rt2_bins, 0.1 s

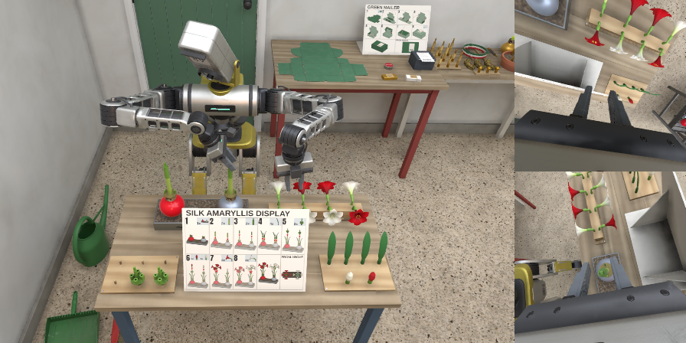R 352 55 298, -1 53 -85, 100 1 -1, 36. L 502 261 338, -1 11 -99, -10 99 11, 30. Base. Camera 1415 104 1254, -73 3 -68, 1 100 3

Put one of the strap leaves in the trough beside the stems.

0 130 120 134 124 128 123 171 129 139 116 133 128 102 185 128 128 128
